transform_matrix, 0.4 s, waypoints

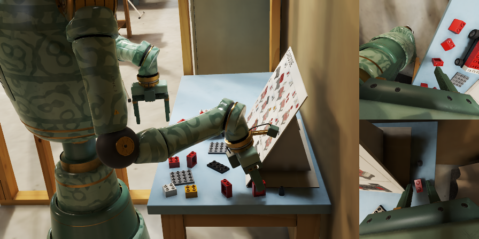R 385 -351 782, 32 -8 -95, -24 -97 0, 34. L 249 56 835, 0 0 -100, 94 -34 0, 83. Base. Camera -141 -1210 1440, 32 85 -42, 92 -39 -8
right matrix: 0.917 -0.244 0.316 0.385 -0.230 -0.970 -0.080 -0.351 0.326 0.000 -0.945 0.782; gripper: 0.034
left matrix: 0.341 0.940 0.001 0.249 0.940 -0.341 0.003 0.056 0.003 -0.001 -1.000 0.835; gripper: 0.083
base: 0.000 0.000 0.000

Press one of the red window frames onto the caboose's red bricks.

right matrix: 0.916 -0.245 0.318 0.386 -0.232 -0.969 -0.079 -0.351 0.327 -0.001 -0.945 0.775; gripper: 0.000
